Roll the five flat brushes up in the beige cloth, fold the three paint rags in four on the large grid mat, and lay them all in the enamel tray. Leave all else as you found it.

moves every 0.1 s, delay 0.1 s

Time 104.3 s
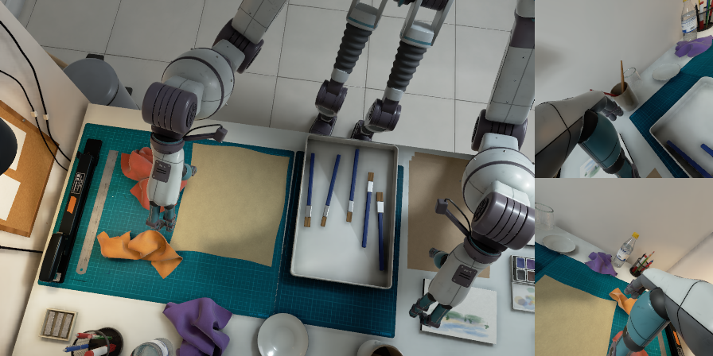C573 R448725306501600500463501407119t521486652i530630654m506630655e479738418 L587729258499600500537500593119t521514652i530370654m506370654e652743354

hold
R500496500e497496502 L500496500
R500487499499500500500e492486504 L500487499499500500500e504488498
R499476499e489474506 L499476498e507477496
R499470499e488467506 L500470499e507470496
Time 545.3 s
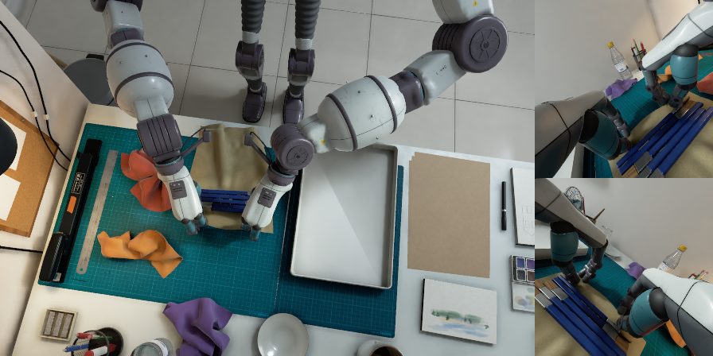C573 R456754301512598485516483403002t522547653i530570654m506570655e401712441 L488753298486598487534518592003t522454654i530431655m506430654e608685382

hold
R501500500
hold
R501499501 L500499501
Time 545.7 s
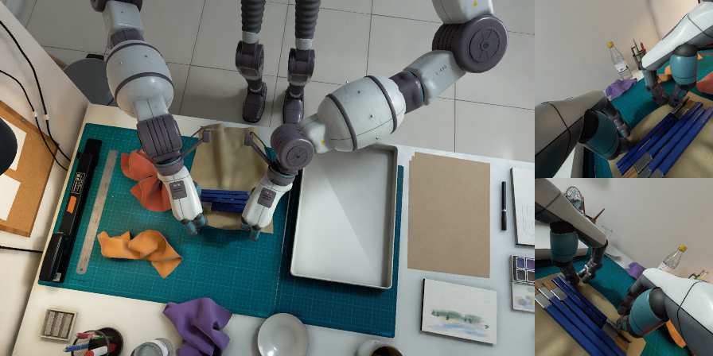C573 R456754301512598485517483403002t522547653i530570654m506570655e401712440 L488753298486598487534517592003t522454654i530431655m506430654e608685382

hold
R500500501
hold
hold
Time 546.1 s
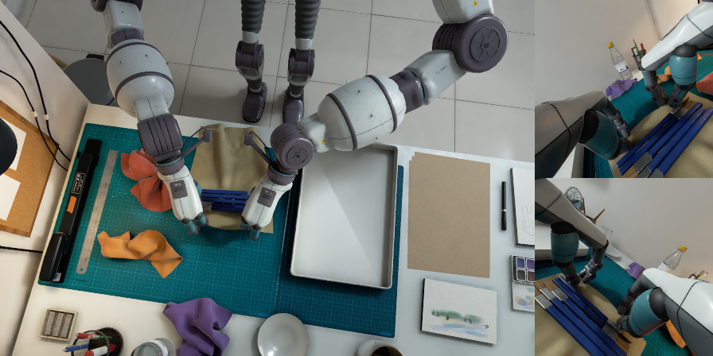C573 R456754301512598485517483403002t522547653i530570654m506570655e401712441 L488753298486598487534517592003t522454654i530431655m506430654e608685382

hold
R501500503 L501500503
R501500506 L501500505
R501500508 L501500507
R501499507 L501499507
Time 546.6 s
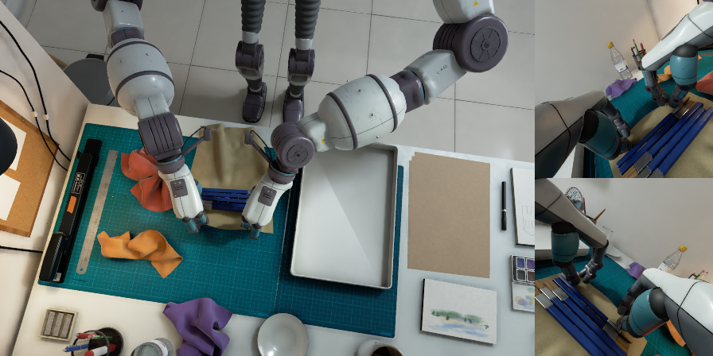C573 R456754302512598485516483403002t522547653i530570654m506570655e401712442 L488753299486598487534517592003t522454654i530431655m506430654e608685382

R502500507 L501500507
R502500507 L501500506
R501500507 L501500507
R501500507 L501500507
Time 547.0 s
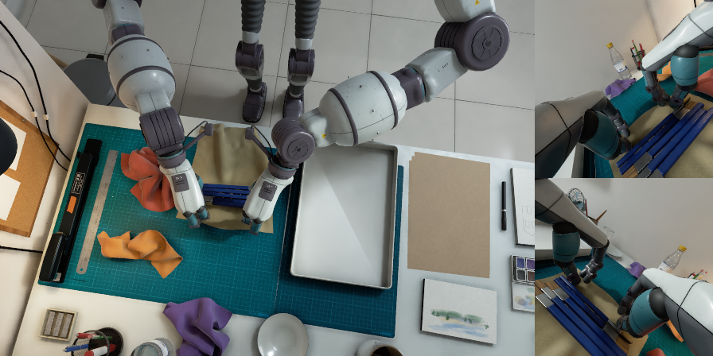C573 R457754305512598485517483403002t522547653i530570654m506570655e400713444 L489753302486598487534517592003t522454654i530431655m506430654e610686384

R501500507 L501500507
R501500507 L500500506e503498499
R500496503 L500496502501500500500e501494496
R500493499502500501500 L499493498502500499500e500493494
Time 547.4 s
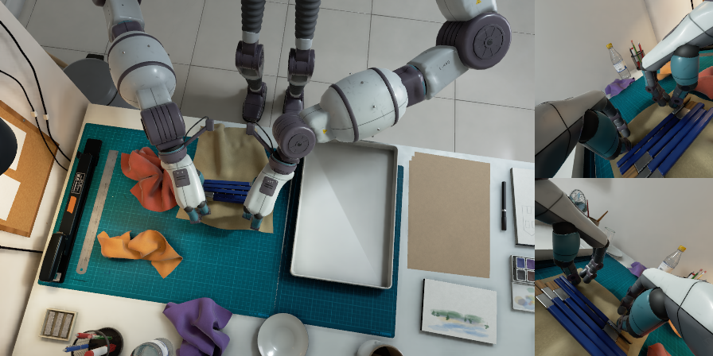C573 R457754308512598485516483403002t522547653i530570654m506570655e400713447 L489753304486598487534517592003t522454654i530431655m506430654e611686384

R499489495 L499490495503500499500
R500492496503500500500 L499493497
R500495497502500500500 L500494497
hold
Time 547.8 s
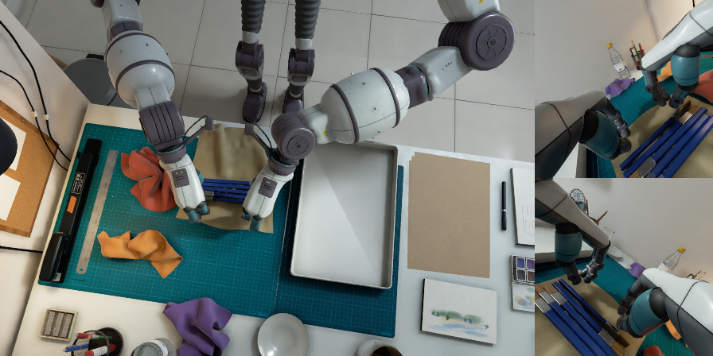C573 R457751308511599487516485402002t522547653i530570654m506570655e399712444 L489750304487599490534514593003t522454654i530431655m506430654e611684382

hold
hold
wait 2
R499500500
hold
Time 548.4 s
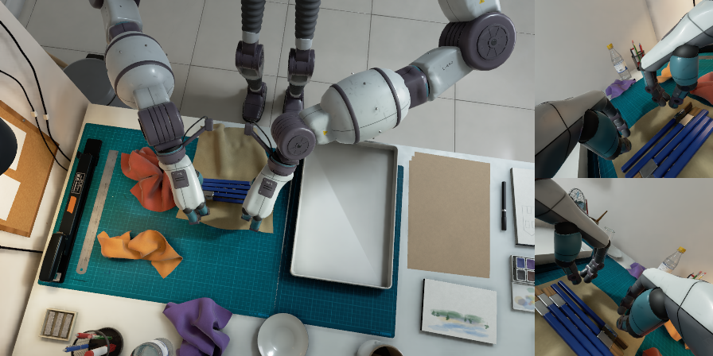C573 R457750307511599488517486402002t522547653i530570654m506570655e399712443 L489749303487599490535514593003t522454654i530431655m506430654e611683382

R499501500
hold
hold
hold
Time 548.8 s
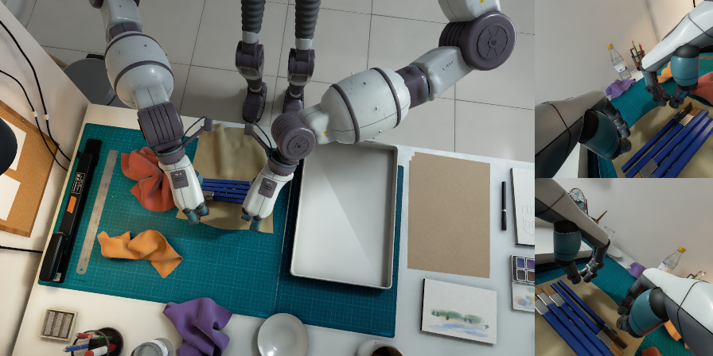C573 R457750307511599488517486402002t522547653i530570654m506570655e399712443 L489749303487599490535514593003t522454654i530431655m506430654e611683382

R498498499501494501500t500498500i500502500m500502500 L501498498501507499500t500502500i500498500m500498501
R496496499501488502500i500501500m500501500 L501497497502513497500t500501500m500499501
R495494498502485502500t500496500i500504500m500504500 L502495494502516497500t500504500i500496500m500497501
R496496499502485502500t500499500i500501500m500501500 L502496495502516497500t500501500i500499500m500499500
